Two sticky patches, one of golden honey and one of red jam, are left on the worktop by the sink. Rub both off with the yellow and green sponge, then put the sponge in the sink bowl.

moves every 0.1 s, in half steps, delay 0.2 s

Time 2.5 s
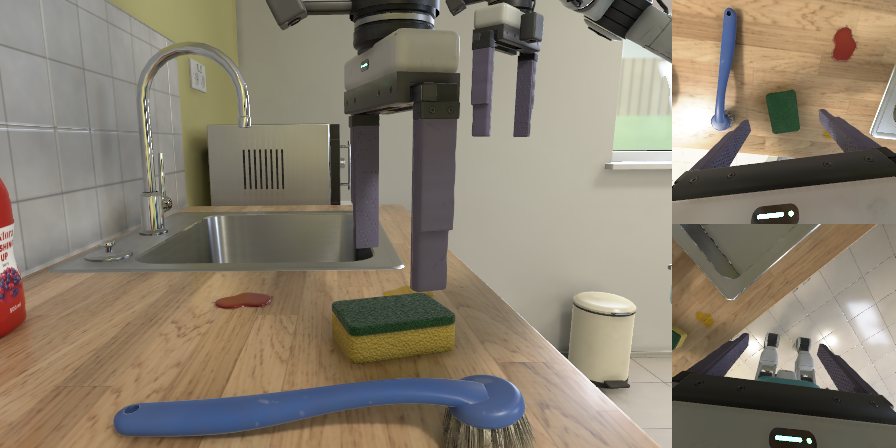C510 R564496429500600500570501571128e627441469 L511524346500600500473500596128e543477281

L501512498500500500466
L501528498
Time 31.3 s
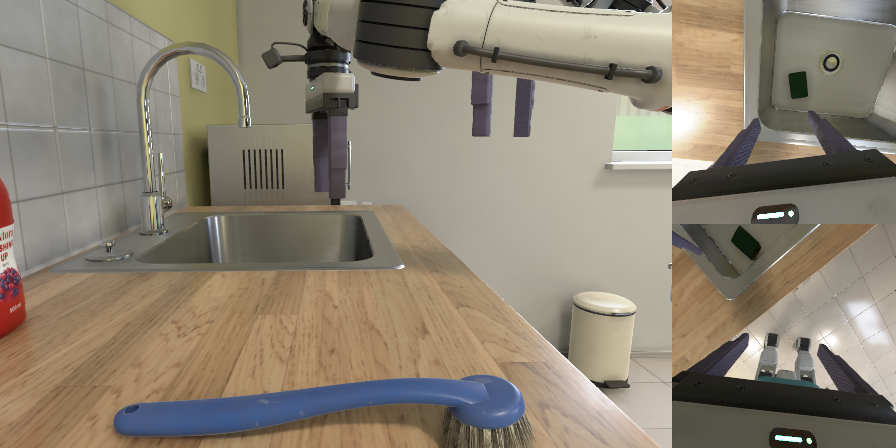C510 R564496429500600500570501571128e627441469 L497518430500600500474500597089e516472361

hold
hold
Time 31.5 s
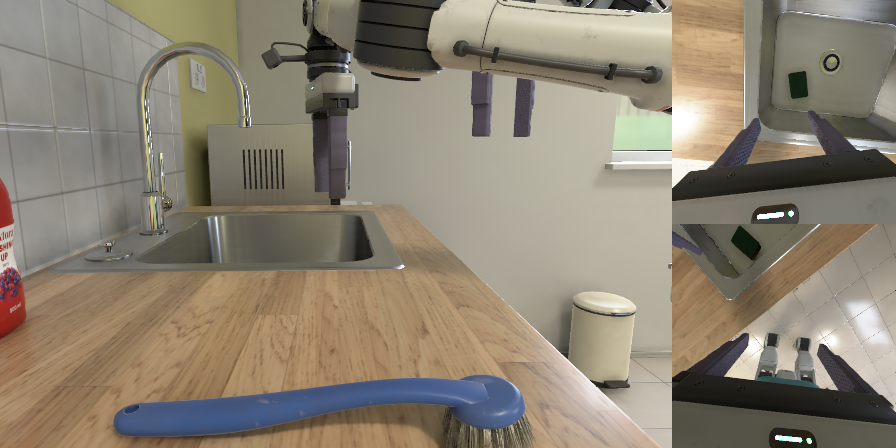C510 R564496429500600500570501571128e627441469 L497518430500600500474500597089e516472361

hold
hold
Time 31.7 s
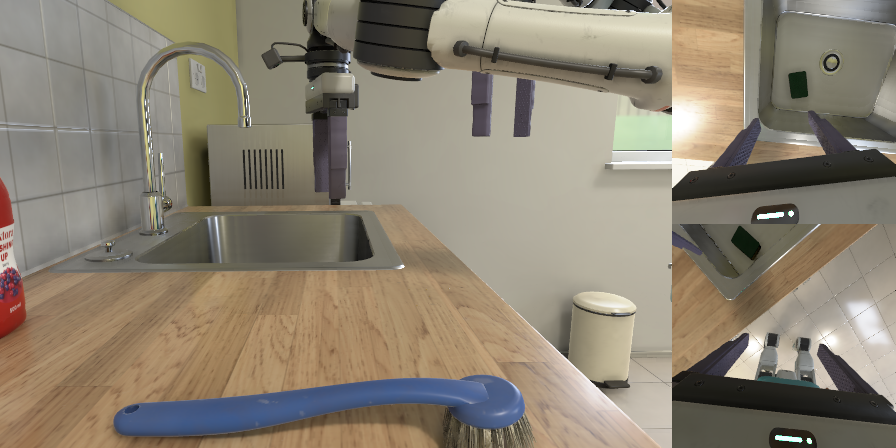C510 R564496429500600500570501571128e627441469 L497519430500600500474500597089e516472361

hold
hold
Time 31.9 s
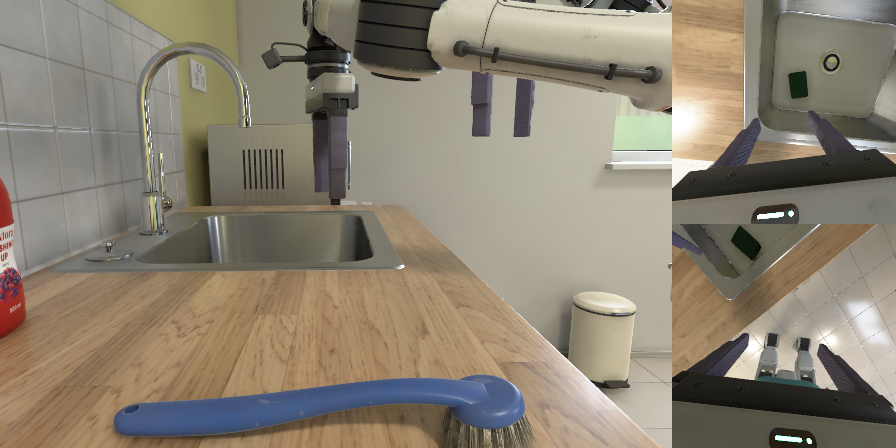C510 R564496429500600500570501571128e627441469 L497519430500600500474500597089e516472361

hold
hold
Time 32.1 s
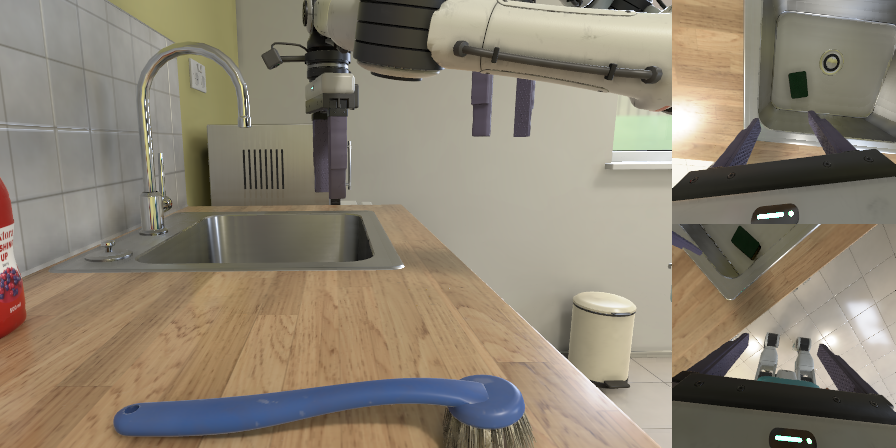C510 R564496429500600500570501571128e627441469 L497519430500600500474500597089e516472361

hold
hold
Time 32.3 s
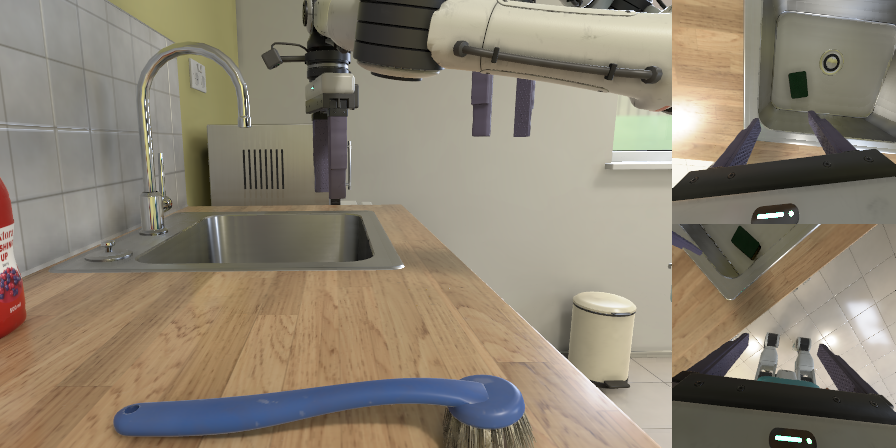C510 R564496429500600500570501571128e627441469 L497519430500600500474500597089e516472361

hold
hold
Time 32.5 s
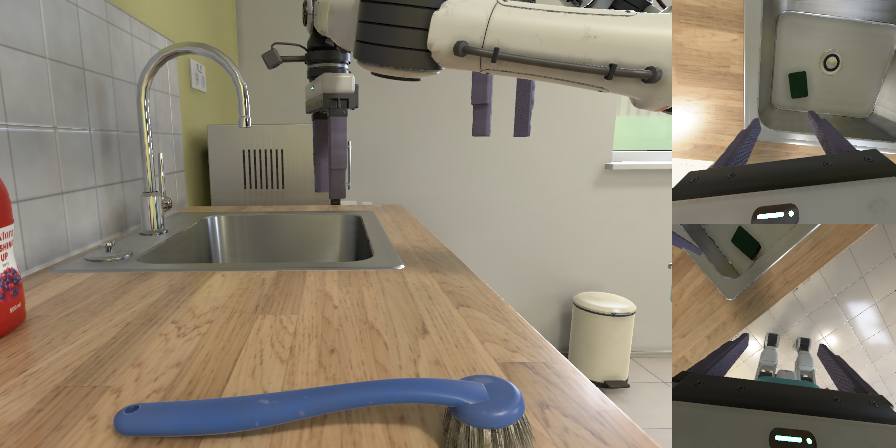C510 R564496429500600500570501571128e627441469 L497519430500600500474500597089e516472361

done
